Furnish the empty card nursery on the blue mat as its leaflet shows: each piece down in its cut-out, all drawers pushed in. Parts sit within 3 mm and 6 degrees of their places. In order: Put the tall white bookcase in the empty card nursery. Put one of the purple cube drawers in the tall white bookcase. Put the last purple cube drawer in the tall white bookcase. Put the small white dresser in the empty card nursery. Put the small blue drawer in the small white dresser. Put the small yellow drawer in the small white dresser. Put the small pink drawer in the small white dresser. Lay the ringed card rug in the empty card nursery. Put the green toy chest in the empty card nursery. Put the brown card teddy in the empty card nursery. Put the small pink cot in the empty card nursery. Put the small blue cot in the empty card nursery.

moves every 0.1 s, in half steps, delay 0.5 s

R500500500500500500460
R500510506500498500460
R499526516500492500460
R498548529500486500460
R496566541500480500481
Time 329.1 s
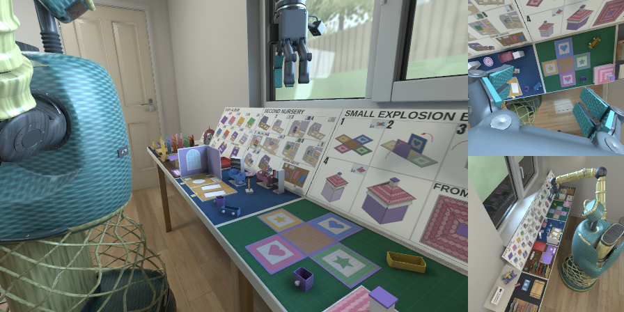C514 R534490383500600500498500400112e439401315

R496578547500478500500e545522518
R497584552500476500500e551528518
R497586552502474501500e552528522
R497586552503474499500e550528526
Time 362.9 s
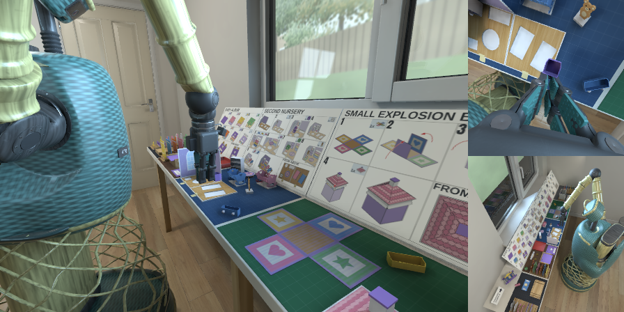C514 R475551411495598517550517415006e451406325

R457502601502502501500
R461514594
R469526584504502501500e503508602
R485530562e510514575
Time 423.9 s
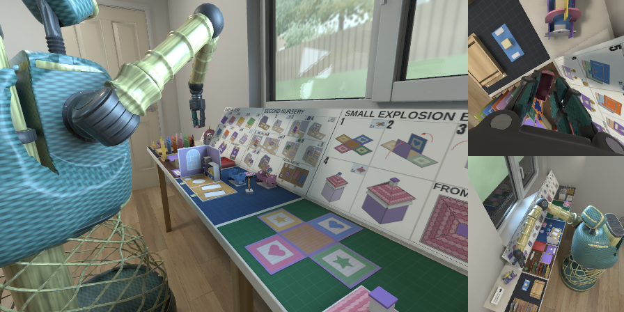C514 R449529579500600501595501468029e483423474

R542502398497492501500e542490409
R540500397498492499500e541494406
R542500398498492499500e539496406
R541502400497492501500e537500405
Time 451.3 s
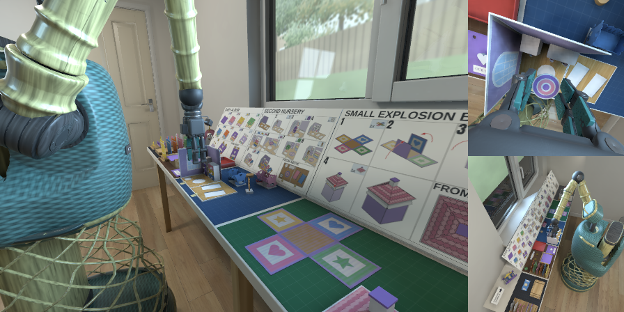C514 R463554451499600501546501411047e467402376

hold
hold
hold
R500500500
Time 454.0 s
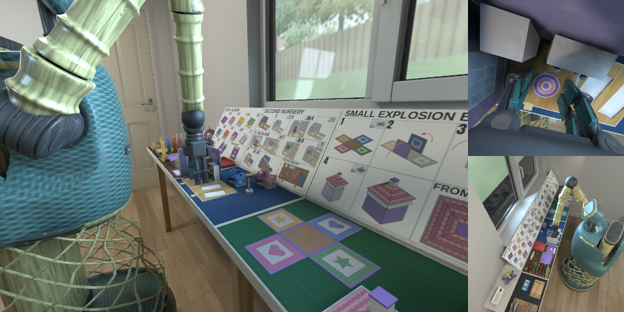C514 R463568451500600502547501412058e468405392

R500478500
R500480500
R500486500
hold
hold
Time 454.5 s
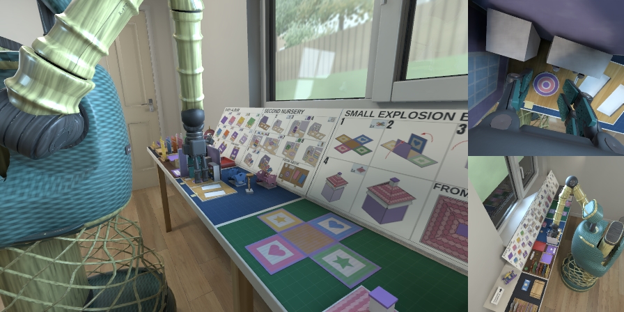C514 R463565451500600502547501412058e468404389

hold
R497484501
R497466501
R500446500e499492434
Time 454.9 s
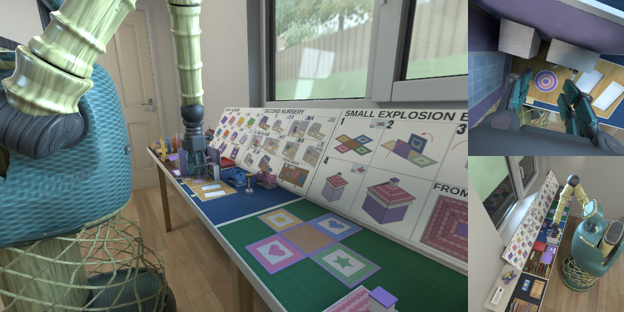C514 R463562451500600502547501412057e467403386

R501432498e496492420
R503424499e486486423
R500422500499498502500e480486430
R499420502e479486433
R500424500e478488440
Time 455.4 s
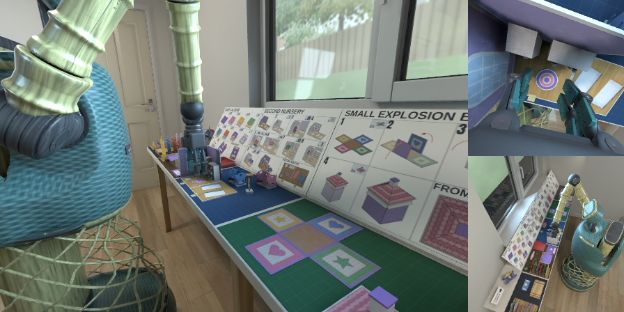C514 R463557451500600502547501411058e466401378

R500440500e484492454
R499460502e489496471
R501480503e496498488
Re499500496
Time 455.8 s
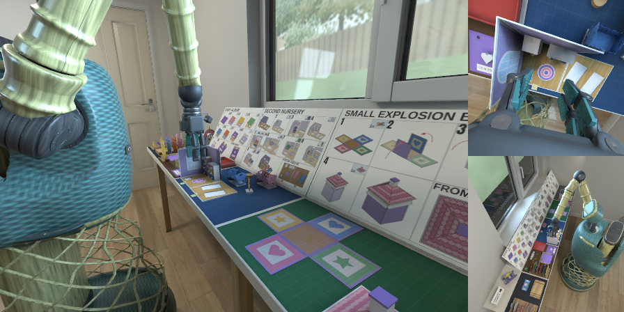C514 R463538451500600502547502412058e462398362

R500500500
hold
B500500501
B500500509
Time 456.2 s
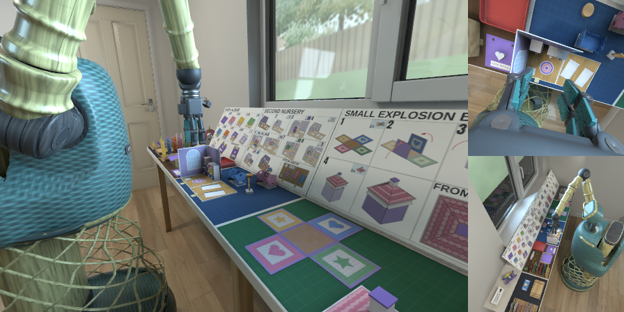C514 R463529451499600502547502412057e459397355

B500500525
B500500541
R499500504 B500500554
B500500563
R499500502 B500500566
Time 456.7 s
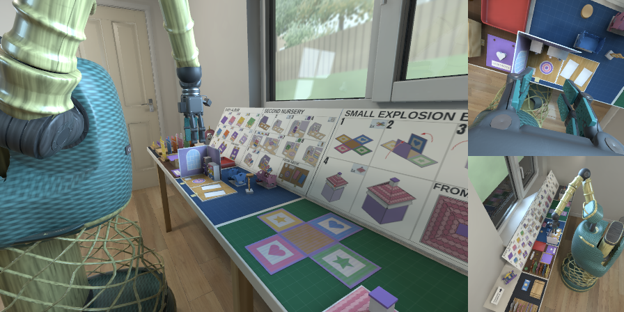C514 R463528452499600502548502412058e460397356

B500500563
B500500555
B500500543
B500500527
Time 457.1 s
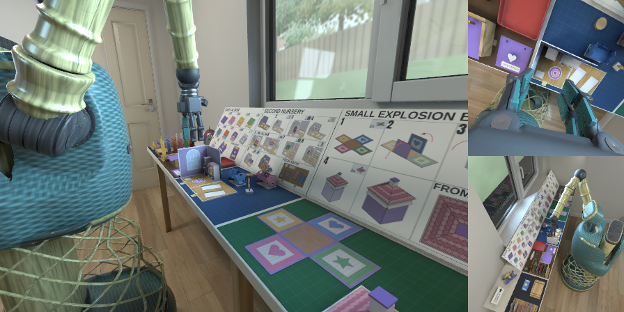C514 R458528465499600502559502419058e469397372

hold
R501500496
hold
hold
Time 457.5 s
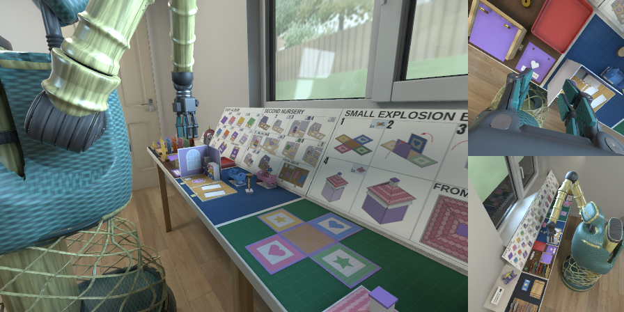C514 R448528482499600501572502431058e475397391

hold
R499500521500498500494
R501500545500496500500
R502502573500494500500
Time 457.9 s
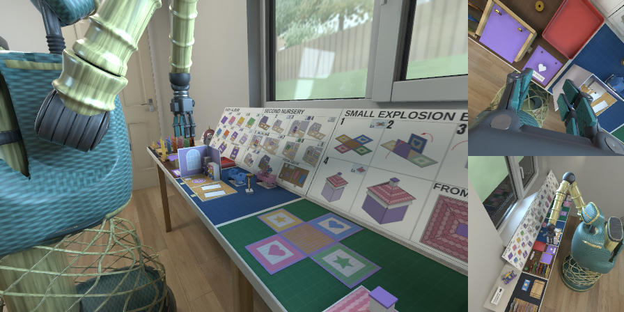C514 R446529484499600501574502433058e476397393

R504502592500492500500e509520579
R505502603501490498500e509526585
R503502607501490498500e506530587
R503500609503490499500e502532585
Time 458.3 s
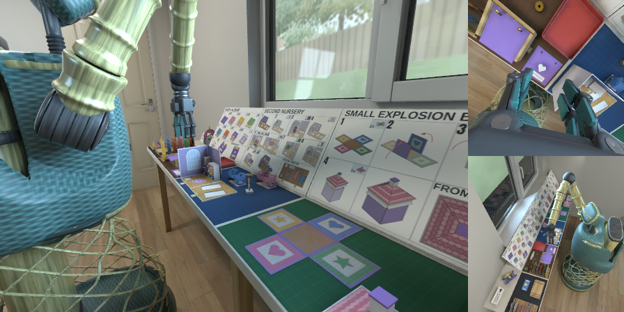C514 R447528489499600501575502434058e476398397

R502500611503490499500e500532585
R504502611503490499500e497536583
R504502611502490501500e495538583
R503500609502490501500e493540580
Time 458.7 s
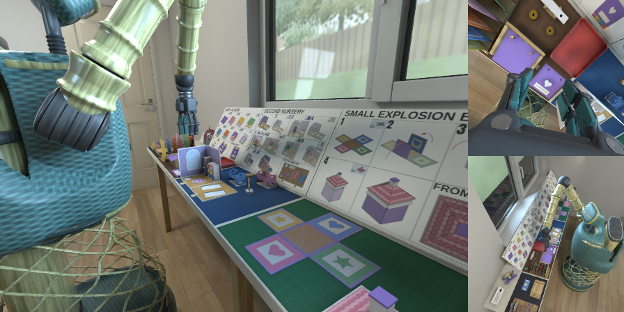C514 R447529507499600500579501439052e477403416

R503500609503490499500e492542580
R504502611501490498500e487546580
R504504611501490498500e485548580
R503508609503490499500e483552579
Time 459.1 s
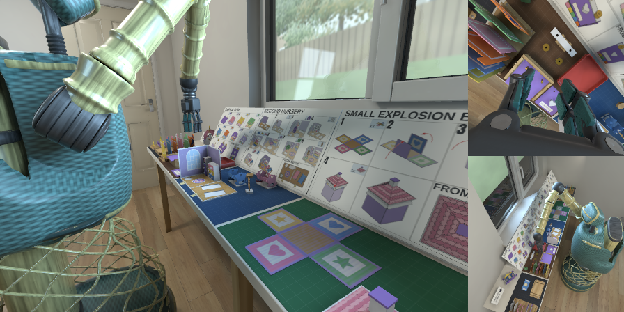C514 R448529531499600500584501445051e477411434

R503516602503490499500e480556576
R504548580503492499500e485558567
R503580554e493558557
R502598526503498499500e502552543
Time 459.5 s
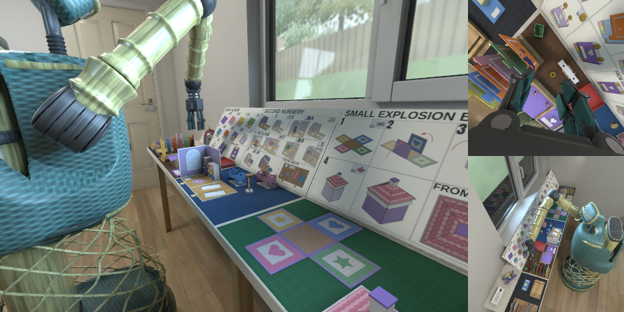C514 R449529558499600499588500452051e475422452

R502600507e504544531
R502578501e504532518
R501550498e502520511
R501526498e502510505
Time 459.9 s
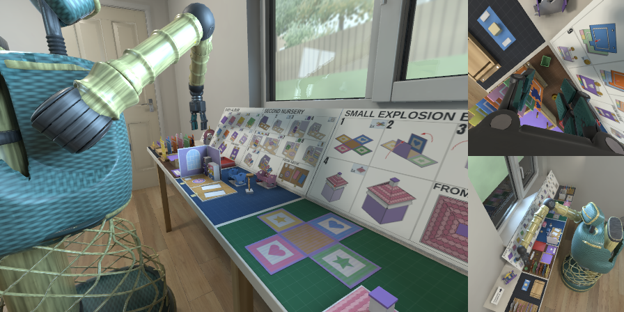C514 R449537575499600500590500457051e472435468

R499516497e501506503
Re502502501
R500502500
hold
